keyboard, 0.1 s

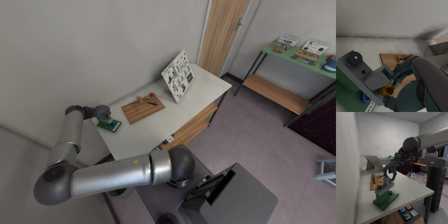R -413 673 465, 11 99 2, 21 -5 98, 18, tips 14 31 124, 24 64 125, 7 62 125, -10 43 56, -22 42 50. Base. Camera 805, 0 80 60, 100 0 0

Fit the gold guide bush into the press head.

> e3 x15
